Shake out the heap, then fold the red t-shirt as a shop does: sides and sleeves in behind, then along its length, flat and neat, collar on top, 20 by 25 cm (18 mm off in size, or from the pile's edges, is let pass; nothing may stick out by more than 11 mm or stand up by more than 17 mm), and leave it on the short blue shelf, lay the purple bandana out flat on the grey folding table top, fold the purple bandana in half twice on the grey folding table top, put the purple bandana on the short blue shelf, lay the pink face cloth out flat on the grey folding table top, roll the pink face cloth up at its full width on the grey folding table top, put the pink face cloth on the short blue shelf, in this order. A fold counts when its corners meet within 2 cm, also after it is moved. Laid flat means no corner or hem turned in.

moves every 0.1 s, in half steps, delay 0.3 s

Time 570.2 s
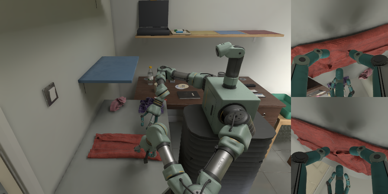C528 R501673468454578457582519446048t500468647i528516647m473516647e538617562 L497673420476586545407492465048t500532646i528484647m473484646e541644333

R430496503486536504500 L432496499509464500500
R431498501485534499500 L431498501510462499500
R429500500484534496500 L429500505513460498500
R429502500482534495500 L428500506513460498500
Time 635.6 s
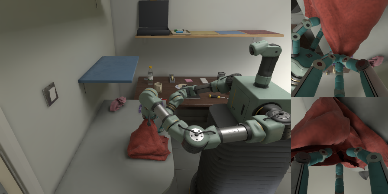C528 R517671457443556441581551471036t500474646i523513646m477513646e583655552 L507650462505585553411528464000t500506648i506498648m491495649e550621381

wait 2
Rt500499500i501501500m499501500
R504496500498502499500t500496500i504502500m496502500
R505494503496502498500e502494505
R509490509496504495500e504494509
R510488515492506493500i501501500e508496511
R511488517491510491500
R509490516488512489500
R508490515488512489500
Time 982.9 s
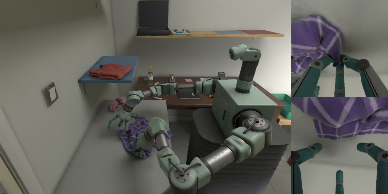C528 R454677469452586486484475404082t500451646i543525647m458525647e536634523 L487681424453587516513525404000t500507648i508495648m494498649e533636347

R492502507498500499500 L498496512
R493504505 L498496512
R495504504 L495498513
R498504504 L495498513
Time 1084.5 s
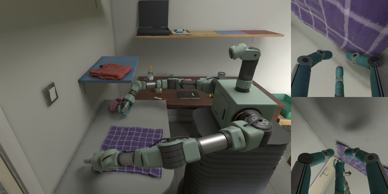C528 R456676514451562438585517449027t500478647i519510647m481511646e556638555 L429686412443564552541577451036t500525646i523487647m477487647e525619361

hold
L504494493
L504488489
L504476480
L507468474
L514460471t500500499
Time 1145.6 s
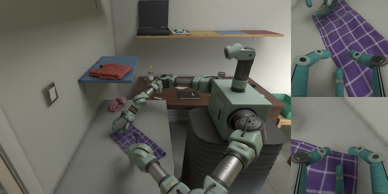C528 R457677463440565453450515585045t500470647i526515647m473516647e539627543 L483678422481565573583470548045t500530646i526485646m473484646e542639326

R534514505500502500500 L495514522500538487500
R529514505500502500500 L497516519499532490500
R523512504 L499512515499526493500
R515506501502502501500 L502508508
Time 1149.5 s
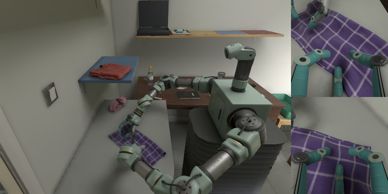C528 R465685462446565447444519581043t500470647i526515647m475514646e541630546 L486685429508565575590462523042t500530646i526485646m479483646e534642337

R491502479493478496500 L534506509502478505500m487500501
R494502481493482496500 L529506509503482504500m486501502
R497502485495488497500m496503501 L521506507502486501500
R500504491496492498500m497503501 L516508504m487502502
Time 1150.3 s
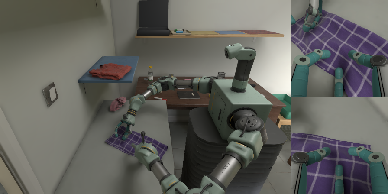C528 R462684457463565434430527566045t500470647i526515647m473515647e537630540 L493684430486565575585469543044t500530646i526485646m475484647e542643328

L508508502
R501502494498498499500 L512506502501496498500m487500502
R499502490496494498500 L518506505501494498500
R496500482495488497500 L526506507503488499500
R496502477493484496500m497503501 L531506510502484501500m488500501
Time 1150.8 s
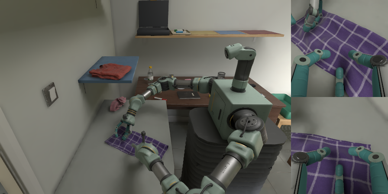C528 R462684457463565434430527566044t500470647i526515647m474515646e537630540 L493684430485565575585470543044t500530646i526485646m474485647e542643328

R496502473494480494500 L536506513501480503500
R497502471495480493500m497502501 L537506516500480504500
R498502470495478493500 L537506516500478504500m489500501
R499502468495478493500 L534506516499478506500
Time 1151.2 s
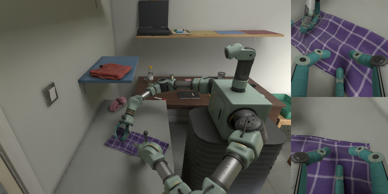C528 R461684454469564430426530561045t500470647i526515647m474516647e536632537 L496684431480564574583471548045t500530646i526485646m473485647e543644327

R501502469495476493500m497501501 L533506518497476505500m490500501
R502502467497476494500 L532506520497476505500
R504502468498478492500m498500501 L530504523497476505500
R505502466498478492500 L529504523499476506500
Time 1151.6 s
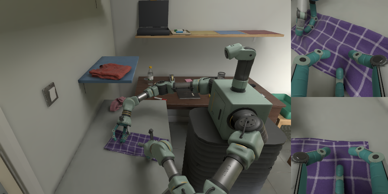C528 R461684450479564426421533552045t500470647i526515647m474516647e533634530 L500684433470564570578474557045t500530646i526485646m473485647e545647326

R506500472497482494500 L523504521500480504500m491501500
R507500479497486496500 L517504514499486502500
R507500488497492496500
Rm498501500 Lm492502501
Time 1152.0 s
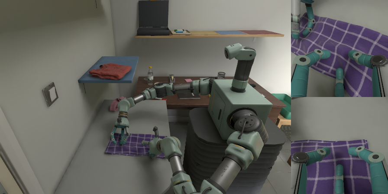C528 R461684444493564424417538540045t500470647i526515647m474515647e529634520 L505684436457564563570480568045t500530646i526485646m473484647e544652330

R505500496498498499500
Lm493502501
L504504502
Lm494502501
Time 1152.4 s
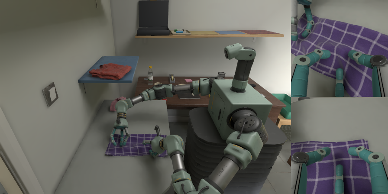C528 R461684442498564423416540535045t500470647i526515647m474515647e527634514 L506684437454564561567481571046t500530646i526485646m472484646e543654333

Le520542509
Le526554512
Rm498500500 Lm495502501 B498500500
B488500500
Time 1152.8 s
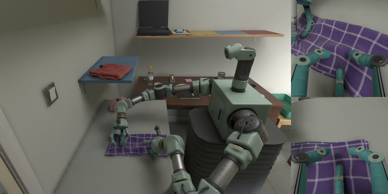C528 R461684442498564423415540535045t500470647i526515647m474515647e527634514 L506684437454565561567481571045t500530646i526485646m472485647e543654333

Lm495501501 B472500500
B457500500
B451500500
Rm493501501 B456500500
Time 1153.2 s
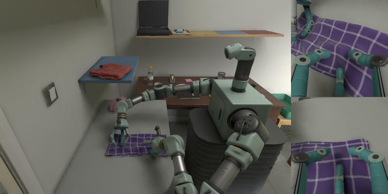C528 R463684442498564423415540535043t500470647i526515647m477515646e529634514 L507684437454565561567481571044t500530646i526485646m475486647e547660334

Rm495501501 Lm494499501 B471500500
Rm500501500
Rm502500500
Lm498498500
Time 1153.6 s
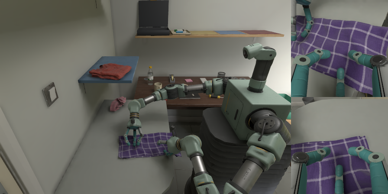C528 R484683441498564423415539535046t500470647i526515647m472515647e547634513 L528684436454564561567481571046t500530646i526485646m471487647e565660333

R501500503m501501500
Rm499504501
Rm498505501 Lm495494502
Rm497504501 Lm495493502
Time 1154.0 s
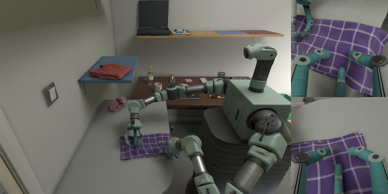C528 R482684440499564423416541535042t500470647i526515647m476511646e549634511 L527684436454565561567480572043t500530646i526485646m473490646e568660333

Rm497504501
Rm496503501
Lm495495501
Rm496503501 Lm495495501
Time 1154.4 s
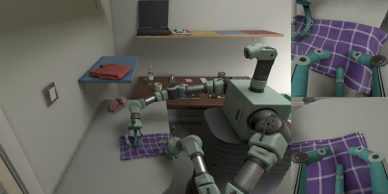C528 R483684441498564423415540535043t500470647i526515647m476515646e549634512 L528684436454564561567480571044t500530646i526485646m474486647e568660333

Rm495503501 Lm495495501
L502498501
Lm494495501
Rm495503501 Lm494495501
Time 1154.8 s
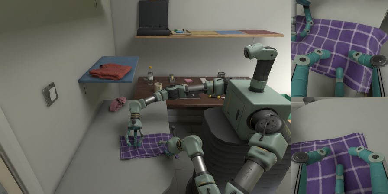C528 R483684441498564423415540535043t500470647i526515647m476515646e549634512 L528684436454564561567480571044t500530646i526485646m475486647e568660333

hold
R504494500m494503501 L503496499
R504488500 L503490499
R503478499500502500500 L501480498
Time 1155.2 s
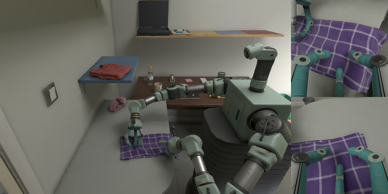C528 R483684441498564423415540535044t500470647i526515647m475515647e549634512 L528684436454564561567480572045t500530646i526485646m474484647e568660333

R502468496499504502500 L497468496498502499500
R500464488501508503500m500499500 L492464493m500501500
R496468477502510505500m503498499 L483468486496504500500m504503499
R495478468502512505500 L477478480496504500500m504504499
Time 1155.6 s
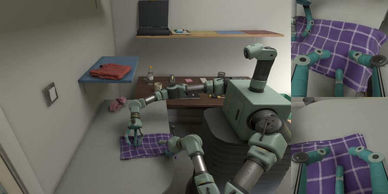C528 R483683441498564423415540535047t500470647i526515647m471517647e549634513 L528683436454565561567480572047t500530646i526485646m471482647e567660333

R492484461502512505500m503498499 L470484475496504500500
R493490459500512504500m502499500 L470492475496504498500
R493494459502512505500 L471496477495504497500m501501500
R494500460502514505500 L472502480495506497500
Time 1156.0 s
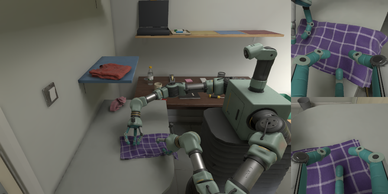C528 R482678438493564424417538540046t500470647i526515647m472516647e549631514 L525678434455566561568481571046t500530646i526485646m472483647e565655332

R494506460502514505500 L476506482494506499500
R495508468500514504500 L479510484495506497500
R496510473500510504500 L483510489495504497500
R501506482500508504500 L488508493
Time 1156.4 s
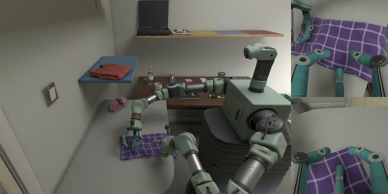C528 R480677430486565425419535546045t500470647i526515647m474515647e548631512 L520678430458568560570482569045t500530646i526485646m473485647e565651329

hold
R504498497
hold
hold
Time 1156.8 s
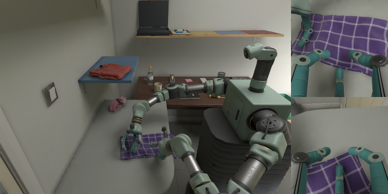C528 R478679425479564427421533552044t500470647i526515647m474515647e548632510 L516680428461571559571483568045t500530646i526485646m474485647e565650328

hold
hold
hold
L503498504
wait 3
R504500502 L504500502
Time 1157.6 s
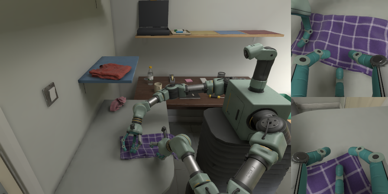C528 R478680425478564427421533552044t500470647i526515647m474515647e548632510 L516680428461571559571483568045t500530646i526485646m474485647e565650329

R504504502 L504502502
R505508503 L503508504499502502500
R505510503 L502510505
R505512503501500498500 L500514504
R504512505 L500514504
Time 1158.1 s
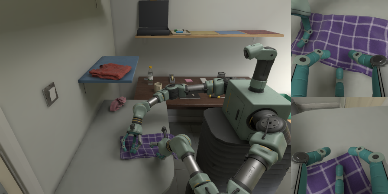C528 R478680425478564427421533552044t500470647i526515647m474515647e548632510 L516681428461571559571483568045t500530646i526485646m474485647e565650329

R505510503 L501512503
R505506503 L501508503
hold
hold
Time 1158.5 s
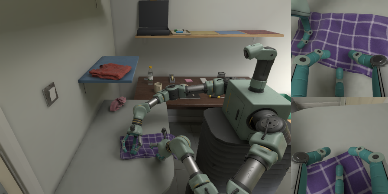C528 R479683425478565427422533552044t500470647i526515647m474515647e548633510 L516683429461571559572483567045t500530646i526485646m474485647e565651329

R504498502
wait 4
R504496502
hold
hold
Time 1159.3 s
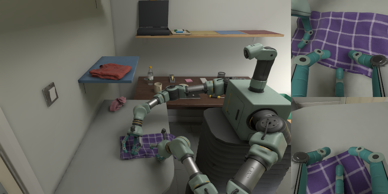C528 R479684426479565427422533552044t500470647i526515647m474515647e549634510 L516684429461571559572483568045t500530646i526485646m474485647e565652330

hold
R504498502 L504500502
hold
R504500502 L504502502
R504500502
L502502501
R504500502 L502502501
hold
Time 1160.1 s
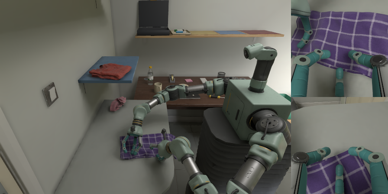C528 R479684426478565427422533552044t500470647i526515647m474515647e549634510 L516685429461570559572484568044t500530646i526485646m474485647e565652330

R502500501m498501500 L502502501m499499500
R499500502 Lm498499500
R497498501 L501500503
R495498502m497502501 Lm497499501
R493498501 Lm496498501
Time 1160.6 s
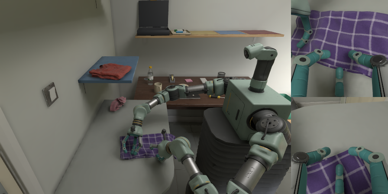C528 R479684426478565427422533553043t500470647i526515647m475514646e549634510 L516685429461571559572484568043t500530646i526485646m476486646e566653329

R492498502m497503501
R492500502 Lm496498501
R492500502
R493500501m497504501 L502498501m495498501
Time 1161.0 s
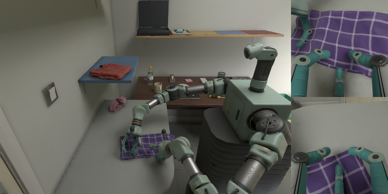C528 R478684426479565427422533553044t500470647i526515647m475514646e548634508 L516685429461571559572484568043t500530646i526485646m476486646e565652330

R495498502
R495498502
R494500503m498505501 Lm495498502
R494500503 L502500501
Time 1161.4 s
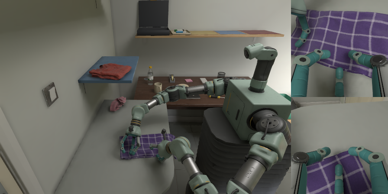C528 R476684426479565427422533553044t500470647i526515647m474513646e548634506 L516685429461571559572484568043t500530646i526485646m475486646e565652330

Lm495497502
Rm498505500
Lm494497501
hold
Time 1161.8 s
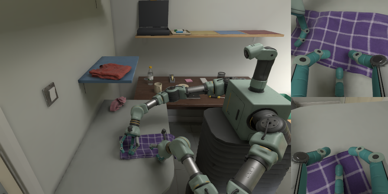C528 R475684426479565427422533553044t500470647i526515647m474514647e548634505 L516685429461571559572484567044t500530646i526485646m475485646e565652330

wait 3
R499500502 Lm493497502
hold
R496498503m497505501 L502498501
R496498503
R494500503 L502500501
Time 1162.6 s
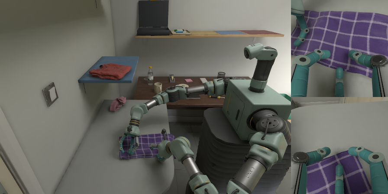C528 R475684426479565427422533553044t500470647i526515647m474515646e548634504 L516685429461570559572484567044t500530646i526485646m475485646e565653330

R495500504
R496498503 L502500501
R498498504
Rm498504501
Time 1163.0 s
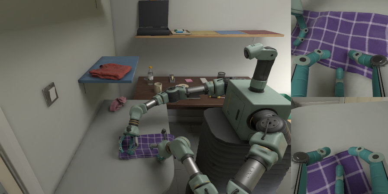C528 R474684426479565427422533553044t500470647i526515647m474515646e548634503 L516685429461570559572484567044t500530646i526485646m474485647e565652330

hold
hold
Lm493496501
hold
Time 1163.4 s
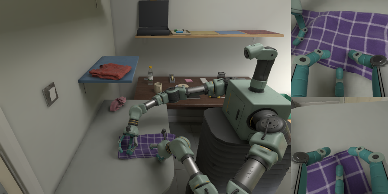C528 R473684426479565427422533553045t500470647i526515647m474516647e547634502 L516685429461570559572484567044t500530646i526485646m474485647e565652330

hold
hold
R502486501t500497500i503502500m495505501 L502488501t500504500i503498500m490494501
R503472504t500488500i510506500m487510500 L503476499t500513500i510494500m481489500
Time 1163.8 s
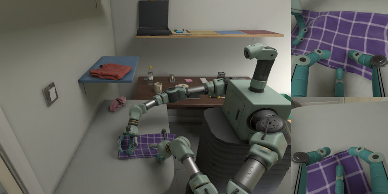C528 R473684426479565427422533553045t500470647i526515647m474516647e547634502 L516685429461570559572484567045t500530646i526485646m474485646e565652330

R510454510496500503500t500486500i512507500m482512500 L504462497503500499500t500514500i512493500m477487500
R523444520495502502500m488506499 L507456495506500501500m481489499
R540450535494502503500m497499500 L512460491511502501500m488494499
R552462547494502503500m502497500 L518470487511502501500m504503500
R560476553494502503500m503497500 L520480484511502501500m510506500
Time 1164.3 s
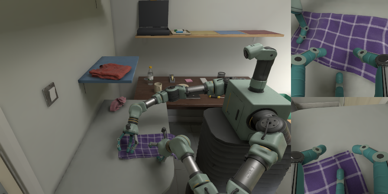C528 R473680427478564427422533552071t500458647i535521647m460525647e547633503 L516681428461570560572483567074t500542646i536479647m456475647e565651329

R563482555495502502500 L520486484508500502500
R563486555 L520488484508500502500m506503500
R565488556496502500500 L520490484508500502500
R565490556 L521490482508500502500
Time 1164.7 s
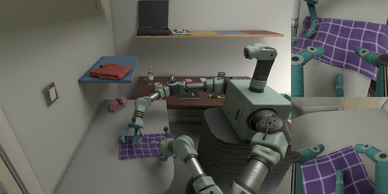C528 R480674433476562425422534553074t500455647i538522647m460524647e550630519 L518677426461567563572480566078t500545646i539478646m455475646e568650325

R565492556495502502500 L521490482508500502500
R563494555 L521492482508500502500
R564494553496500503500 L521494482509500500500
R564496553496500503500 L520496484509502500500
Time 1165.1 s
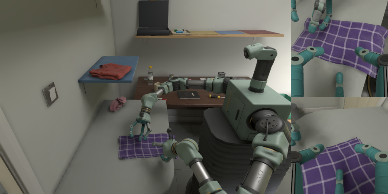C528 R491672443475560424423535553074t500455647i538522647m461523647e557629535 L521675423460563567573477565074t500545646i539478646m461477646e572650321

R567496553495502502500 L521496482509502500500
R567498553493502501500 L524498481509502500500
R568498551492502502500 L523498478510500503500
R568500551489502503500 L525500479511502501500
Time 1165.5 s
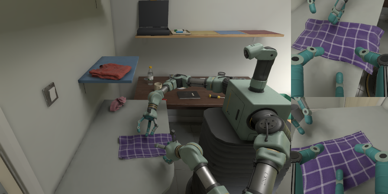C528 R502671452473557423422534553074t500455647i538522647m461523647e565629547 L525674420460559570573474563074t500545646i539478646m461477646e578650317

R568500551489502503500 L526500478512502502500
R569500549489504503500 L526500478512502502500
R569500549489504503500 L526502478512502502500
R570502547489504503500e573504549 L526502478511502501500
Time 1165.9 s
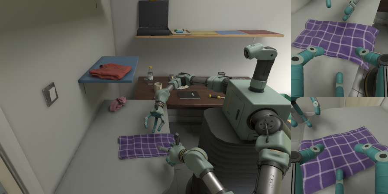C528 R513672461471553420423536552074t500455647i538522647m461523647e575630559 L528674417460555574574471561074t500545646i539478646m461477646e584650312

R570504547489502503500e574504545 L528504479511502501500
R569504545489502503500e575506541 L527504480511502501500
R570506543489502503500e580516537 L527506480512502502500
R571506541487504502500e584516534 L526506485514502503500
